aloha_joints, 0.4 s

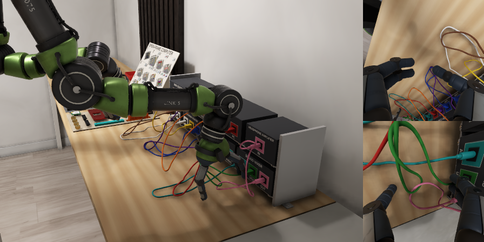R joints 12 15 70 -4 -105 -12, 546 -317 826, 34 0 -94, 94 0 34, 109, tips 0 -65 145, 12 60 148, -12 60 147. L joints -30 -16 114 -34 -77 -118, 379 110 898, 2 -2 -100, 87 49 1, 32, tips 0 25 130, 12 -24 131, -12 -24 131. Torso joints 736. Base. Camera 114 -978 1305, 39 85 -36, 91 -42 0
[-0.532, -0.284, 1.996, -0.597, -1.337, -2.055, 0.25, 0.000, 0.025, 0.130, 0.012, -0.024, 0.131, -0.012, -0.024, 0.131, 0.207, 0.260, 1.222, -0.072, -1.829, -0.216, 0.86, 0.000, -0.065, 0.145, 0.012, 0.060, 0.148, -0.012, 0.060, 0.147, 0.736, 0.000, 0.000, 0.000]

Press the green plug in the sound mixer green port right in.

[-0.532, -0.286, 1.998, -0.597, -1.336, -2.054, 0.25, 0.000, 0.025, 0.130, 0.012, -0.024, 0.131, -0.012, -0.024, 0.131, 0.214, 0.212, 1.299, -0.079, -1.850, -0.231, 1.00, 0.000, -0.065, 0.145, 0.012, 0.101, 0.128, -0.012, 0.102, 0.128, 0.737, 0.001, 0.000, 0.002]
